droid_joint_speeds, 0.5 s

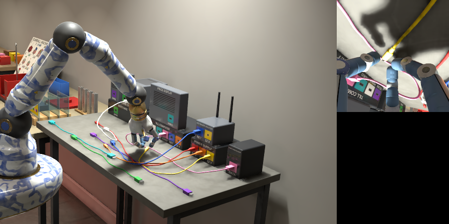R joints 50 28 39 116 14 26 -158, 540 -50 32, 37 29 -88, -64 77 -1, 13, tips 0 -30 147, 6 3 145, -7 3 146. Torso joints 415. Base. Camera -424 -1419 653, 59 75 -28, 80 -60 6

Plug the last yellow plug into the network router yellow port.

[-0.02, 0.01, -0.01, 0.00, -0.01, -0.02, 0.02, 0.93, 0.000, 0.000, 0.000, 0.000, 0.000, 0.000, 0.000, 0.000, 0.000, -0.001, 0.000, 0.000, 0.000]
